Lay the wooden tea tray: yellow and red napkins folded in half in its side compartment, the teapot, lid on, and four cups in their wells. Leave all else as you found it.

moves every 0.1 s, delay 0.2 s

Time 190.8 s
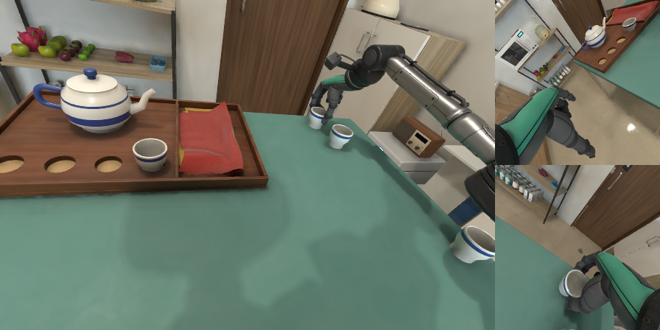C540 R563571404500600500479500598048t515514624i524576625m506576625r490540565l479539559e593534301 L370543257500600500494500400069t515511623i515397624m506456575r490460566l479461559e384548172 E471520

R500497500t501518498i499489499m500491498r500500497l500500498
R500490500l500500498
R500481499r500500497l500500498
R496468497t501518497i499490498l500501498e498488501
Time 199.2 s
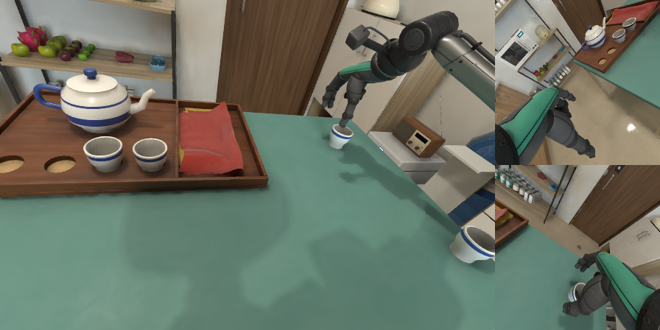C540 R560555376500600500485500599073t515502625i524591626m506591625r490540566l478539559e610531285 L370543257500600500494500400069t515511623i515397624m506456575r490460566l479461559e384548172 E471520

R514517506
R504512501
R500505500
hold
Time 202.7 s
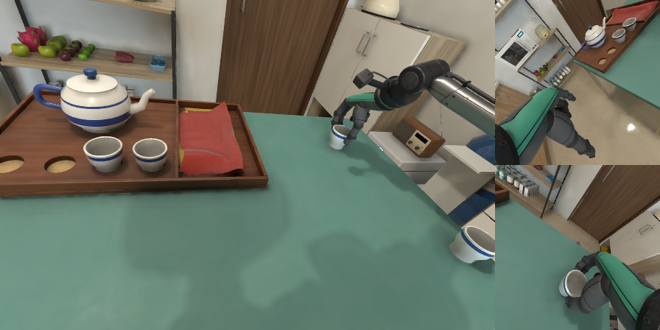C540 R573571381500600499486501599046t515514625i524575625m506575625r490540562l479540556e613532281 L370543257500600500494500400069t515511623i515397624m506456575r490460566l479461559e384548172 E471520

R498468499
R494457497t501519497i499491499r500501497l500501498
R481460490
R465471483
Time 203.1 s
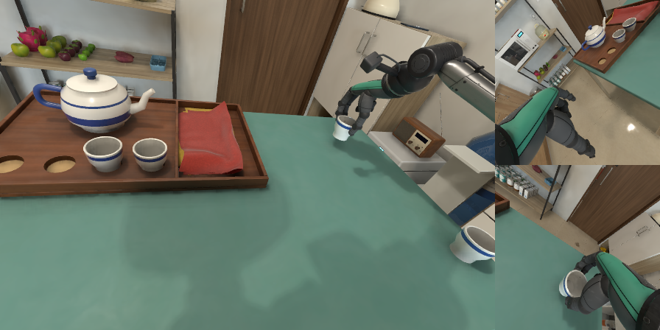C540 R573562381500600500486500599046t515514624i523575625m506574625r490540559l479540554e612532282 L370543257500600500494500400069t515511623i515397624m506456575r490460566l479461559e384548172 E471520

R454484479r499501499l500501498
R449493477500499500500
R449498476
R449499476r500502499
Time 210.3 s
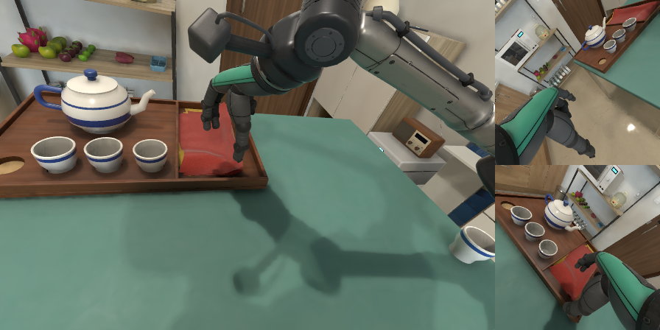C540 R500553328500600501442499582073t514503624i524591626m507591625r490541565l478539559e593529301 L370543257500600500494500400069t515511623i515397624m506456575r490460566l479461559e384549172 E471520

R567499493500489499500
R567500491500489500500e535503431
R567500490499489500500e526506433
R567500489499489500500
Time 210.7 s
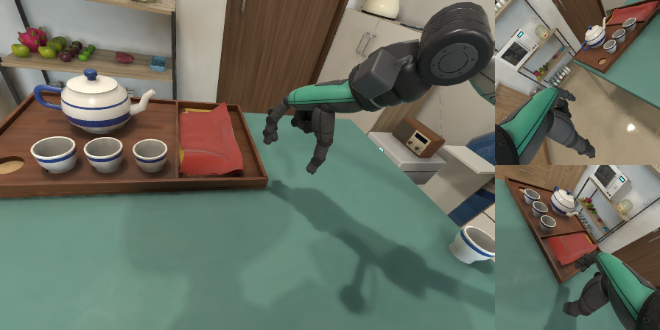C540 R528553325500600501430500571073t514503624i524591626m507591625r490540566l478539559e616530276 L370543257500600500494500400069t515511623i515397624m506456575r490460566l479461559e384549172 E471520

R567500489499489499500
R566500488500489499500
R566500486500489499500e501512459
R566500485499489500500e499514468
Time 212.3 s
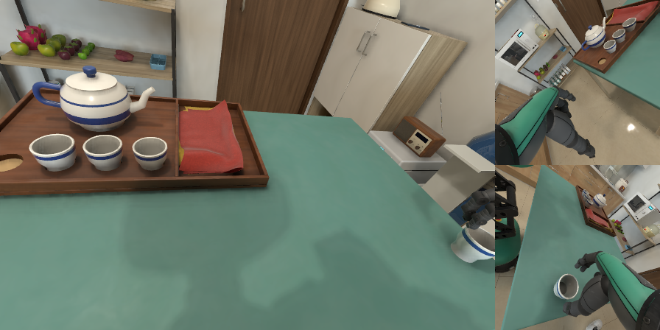C540 R614561305500600500404500529073t514503624i524591626m507591625r490540566l478539559e623540226 L370542257500600500494500400069t515511623i515397624m506456575r490460566l479461559e384548172 E471520

hold
hold
R501500501
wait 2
R500499500
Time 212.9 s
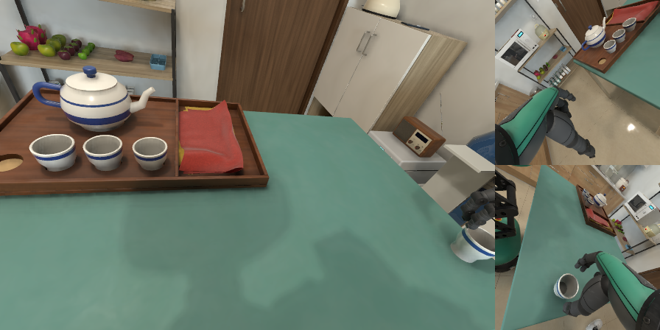C540 R614561306500600500404500529073t514503624i524591626m507591625r490540566l478539559e623540226 L370542257500600500494500400069t515511623i515397624m506456575r490460566l479461559e384548172 E471520

hold
hold
R499510500e499507498
R498519500
R498523500
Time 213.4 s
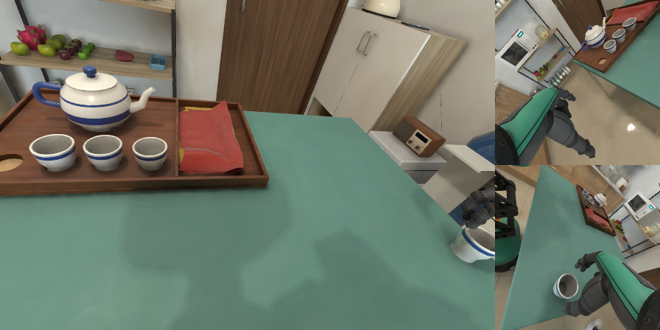C540 R614560306500600500404500529073t514503624i524591626m507591625r490540566l478539559e623539226 L370542257500600500494500400069t515511623i515397624m506456575r490460566l479461559e384548172 E471520

R499521500
R500512500
R500504500
hold
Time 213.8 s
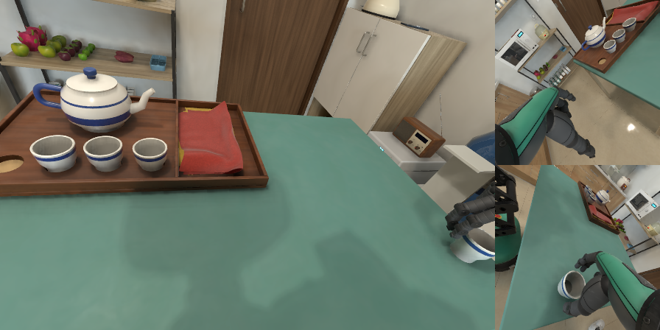C540 R613569306500600499404500529073t514503624i524591626m507591625r490540566l478539559e622543224 L370543257500600500494500400069t515511623i515397624m506456575r490460566l479461559e384548172 E471520

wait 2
Rt501503500i500497500m500496500
Rt501504500i500496500m500495500
Rt500504500i500496500m500495500
Rt500504500i500496500m500495500
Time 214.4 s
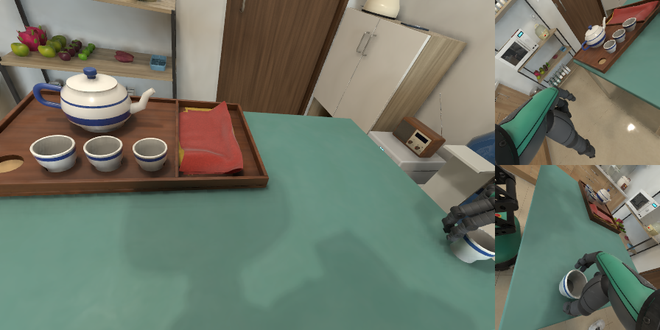C540 R613571306500600500404500529070t515504624i524589626m507589625r490540566l478539559e622543224 L370543257500600500494500400069t515511623i515397624m506456575r490460566l479461559e384548172 E471520

Rt500504500i500496500m500495500
Rt500504500i500496500m500495500
Rt500504500i500495500m500495500
Rt500504500i500495500m500495500
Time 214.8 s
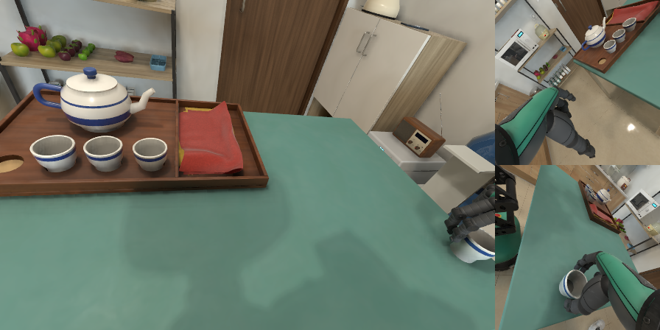C540 R613571306500600500404500529059t515509624i524584626m507583625r490540566l478539559e622543224 L370543257500600500494500400069t515511623i515397624m506456575r490460566l479461559e384548172 E471520

Rt500504500i500495500m500495500
Rt500504500i500495500m500495500
Rt500499500i500495500m500495500
Ri500494500m499500500
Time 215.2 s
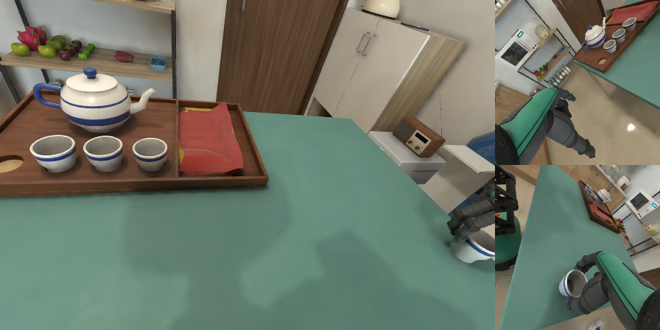C540 R613571306500600500404500529050t515513625i524578626m507577625r490540566l478539559e622543224 L370543257500600500494500400069t515511623i515397624m506456575r490460566l479461559e384548172 E471520

Rt500506499i499498499m500498499
Rt501515498i499497499m500496498r500500498l501500498
Rt501521497i499494499m500492498r500500497
Rt501518498i499492499r500500497l501501497
R500499499t501518498i499490499m500490498r500500497
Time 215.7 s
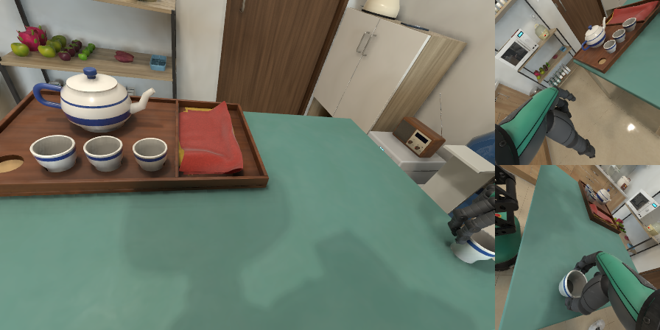C540 R613571306500600500404500529047t515513624i524576625m506575625r490540566l478539559e622543224 L370543257500600500494500400069t515511623i515397624m506456575r490460566l479461559e384548172 E471520

R500498499r500500497l501500498
R500494500r500500497l500500498
R500486500
R498475501r500500497l500500498
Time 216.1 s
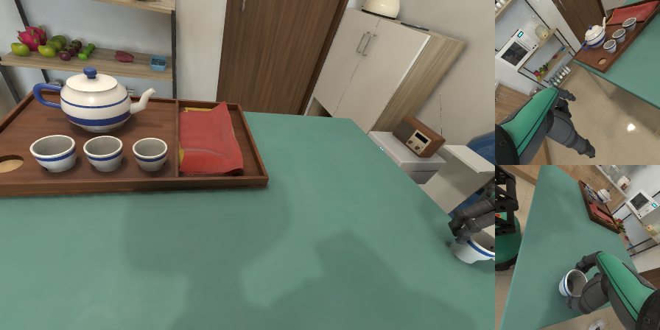C540 R613570306500600500404500529046t515515624i524575626m506575625r490540562l479540556e622543224 L370543257500600500494500400069t515511623i515397624m506456575r490460566l479461559e384548172 E471520

R493463502
R483459505500502500500r500501498l500501498
R466469511500504500500
R452482515500505500500e502498512
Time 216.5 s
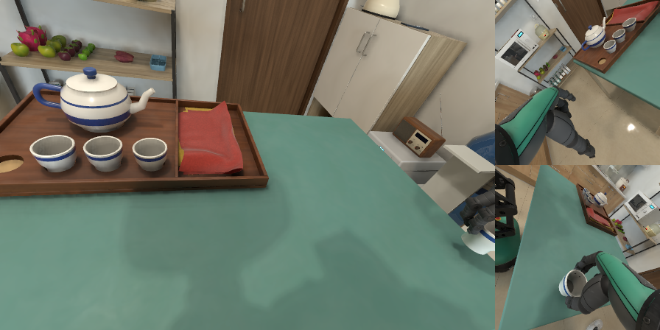C540 R612561307500600500404500529046t515514624i524575626m506575625r490540559l479540553e623540226 L370543257500600500494500400069t515511623i515397624m506456575r490460566l479461559e384548172 E471520

R446492517500506500500r500501499l500501499e502499513
R445497518500507501500e502498515
R445499518500507501500
R444500517500507501500r499501499
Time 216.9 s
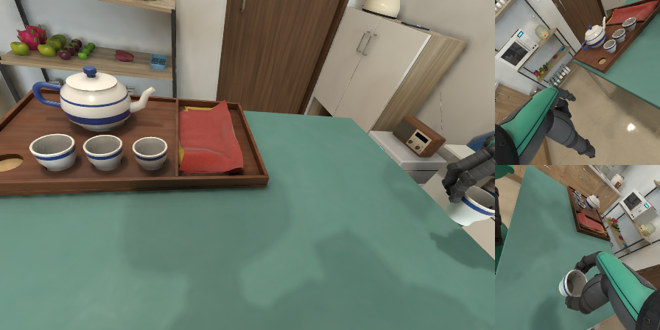C540 R595551312501600500407501536046t515514624i524575626m506575625r490541558l478541552e624538231 L370542257500600499494499400069t515511623i515397624m506456575r490460566l478461559e384548172 E471520

R444500517501507501500
R444500516501506501500
R443499514501506501500
R442499512501507501500
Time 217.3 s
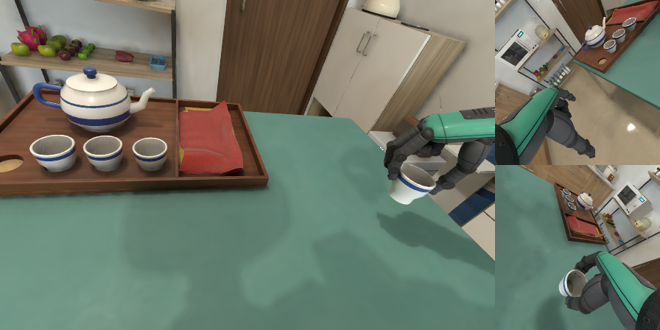C540 R571551319501600499411501545046t515514624i524575626m506575625r490542556l478542551e625535240 L370543257500600500494500400069t515511623i515397624m506456575r490460566l479461559e384548172 E471520

R442499511501507500500
R442499510501507500500
R442499510500507501500
R442499510500507501500
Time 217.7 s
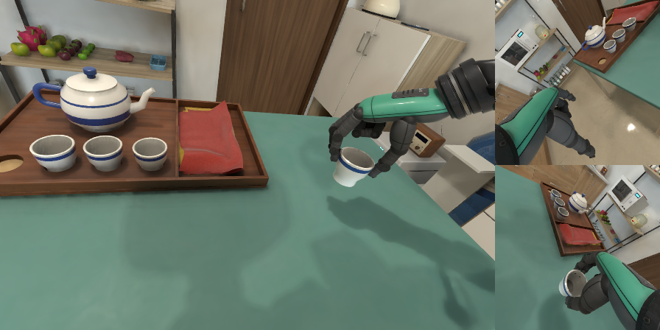C540 R548551324501600499415501553046t515514624i524575626m506575625r490542556l478542551e623530256 L370542257500600500494500400069t515511623i515397624m506456575r490460566l479461559e384548172 E471520

R442500509501507501500
R442499508501507501500
R442499506501507501500e462498551
R442499505501507500500e458496547
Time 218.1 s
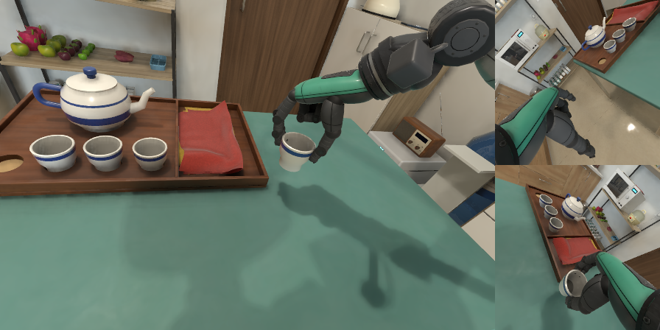C540 R523551327501600499421501561046t515514624i524575626m506575625r490542556l478542551e615530278 L370542257500600500494500400069t515511623i515397624m506456575r490460566l479461559e384548172 E471520

R442499503501507500500e453494543
R441500501500507500500
R441499501501507500500
R441499501501507500500
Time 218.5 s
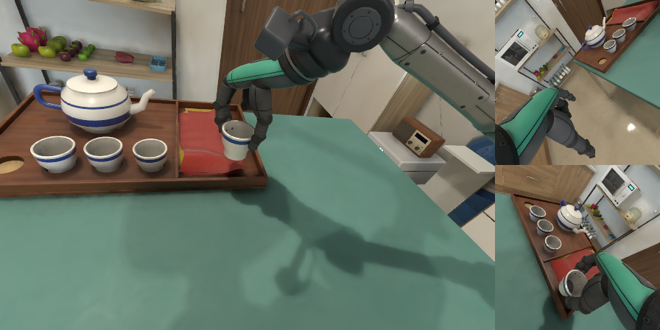C540 R499551329501600499428501569046t515514624i524575626m506575625r490542556l478542551e597529298 L370543257500600500494500400069t515511623i515397624m506456575r490460566l479461559e384549172 E471520

R442499500501507501500
R442499498501508501500e443490516
R442499497501508500500
R442499495501507500500
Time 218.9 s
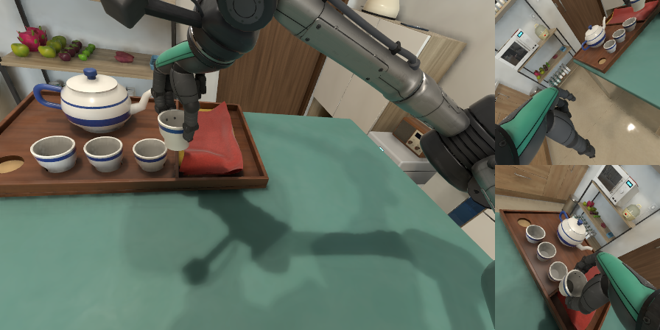C540 R475551329500600499435501576046t515514624i524575626m506575625r490542556l478542551e573527310 L370543257500600500494500400069t515511623i515397624m506456575r490460566l479461559e384548172 E471520

R442500493501507500500
R443500493501507500500e442492496
R443499492501507501500e441490490
R444499492501507501500e442491485
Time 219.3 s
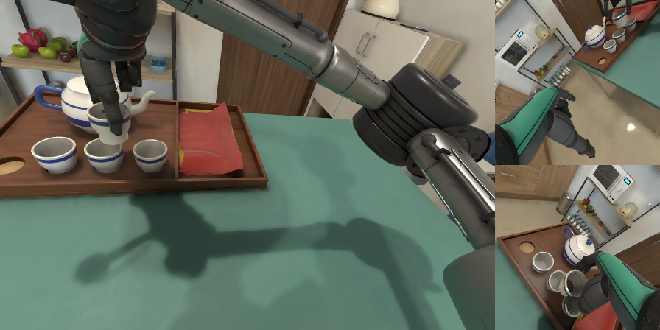C540 R450551327501600499443501582046t515514624i524575626m506575625r490542556l478542551e547524313 L370543257500600499494499400069t515511623i515397624m506456575r490460566l479461559e384549172 E471520

R446498491501507501500e443493480
R453502492501506500500e450496478
R468505492501504500500
R484507494501503501500
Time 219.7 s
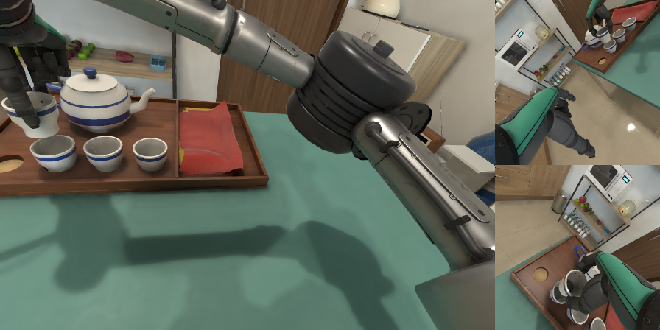C540 R427550323501600499452501588046t515514624i524575626m506575625r490542556l478542551e523520307 L370543257500600499494499400069t515511623i515397624m506456575r490460566l479461559e384548172 E471520

R495505498
hold
hold
hold
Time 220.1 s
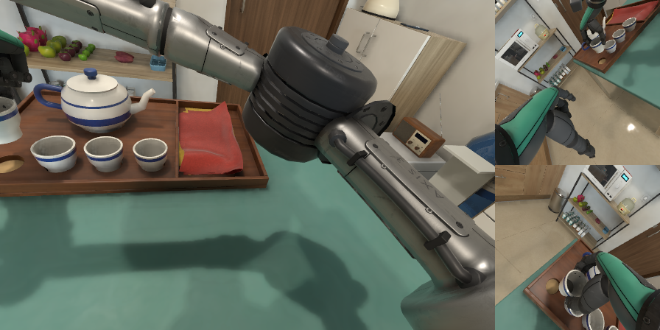C540 R418553320500600500456500590046t515514624i524575626m506575625r490542556l478542551e514520302 L370543257500600500494500400069t515511623i515397624m506456575r490460566l479461559e384548172 E471520

hold
R498505498501500497500
R494511497503500493500e485497490
R489519496505500489500e475496482
R487522495506500487500
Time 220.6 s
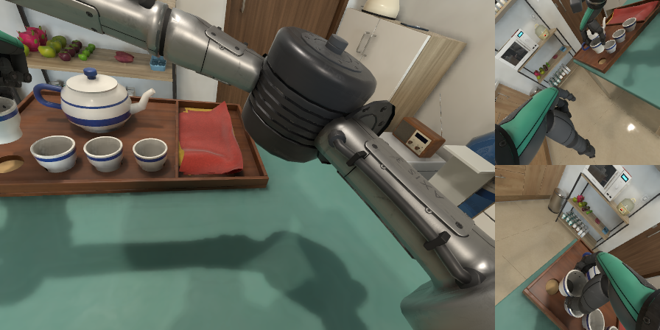C540 R418554320501600500456500590046t515514624i524575626m506575625r490542556l478542551e513520302 L370543257500600500494500400069t515511623i515397624m506456575r490460566l479461559e384548172 E471520

R489520495506500488500
R492516496505500492500
R496512498503500496500
R498509499
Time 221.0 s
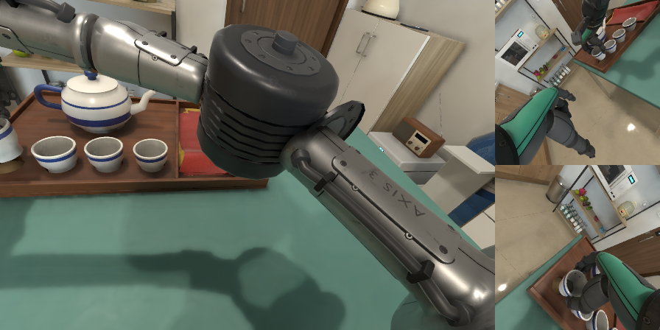C540 R414562319518598508456501590046t515514624i524575626m506575625r490542556l478542551e502521293 L370543257500600500494500400069t515511623i515397624m506456575r490460566l479461559e384549172 E471520

R496506498
R494502497
R497501499499500503500
R502502501497500507500
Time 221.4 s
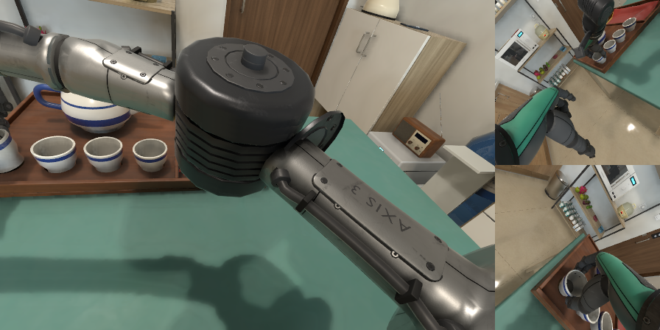C540 R412567318522597510456500590046t515514624i524575626m506575625r490542556l478542551e498523290 L370543257500600500494500400069t515511623i515397624m506456575r490460566l478461559e384549172 E471520

R506504503495500511500
R508505503493500513500
R507504503494500512500
R505502502496500509500
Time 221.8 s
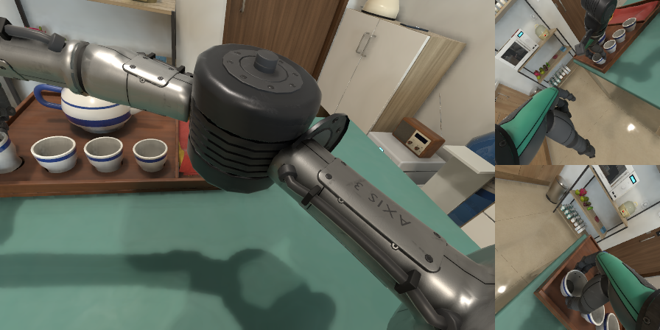C540 R412568318513599507456500590046t515514624i524575626m506575625r490542556l478542551e503524295 L370543257500600500494500400069t515511623i515397624m506456575r490460566l479461559e384549172 E471520

R503501501
hold
R500500500499500500500
hold
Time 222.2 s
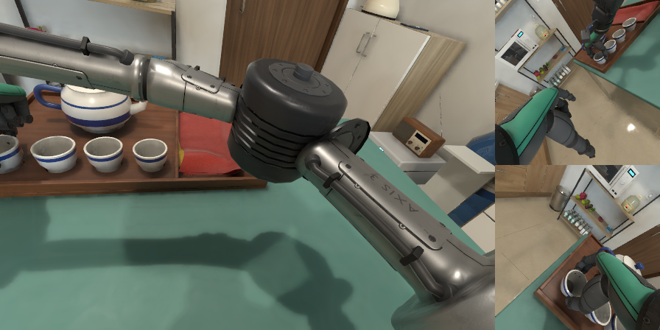C540 R413569319500600500456500590046t515514624i524575626m506575625r490542556l478542551e510527301 L370543257500600500494500400069t515511623i515397624m506456575r490460566l479461559e384549172 E471520

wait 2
Rt501509499i500496499m500496499
Rt500499500i500499500m500499500
R501499500i500501500m500501500
R500498500t500499500i500502500m500502500e501495500
R500489500t500499500i500503500m500503500
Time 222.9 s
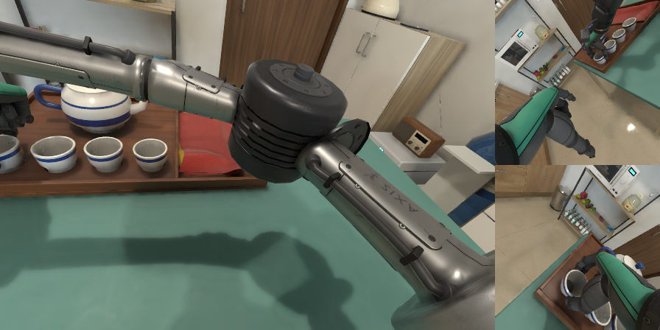C540 R413569319500600500456500590047t515513624i524576626m506575625r490542556l478542551e510527301 L370543257500600500494500400069t515511623i515397624m506456575r490460566l479461559e384549172 E471520

R500478500t500498500i500503500m500503500
R500463499t500493500i500509500m500509500r500499503l501498502
R501453499t500490500i500513500m500513500l500499503e498473493
R502447498t500493500i500510500r501497504l501498506e499465490
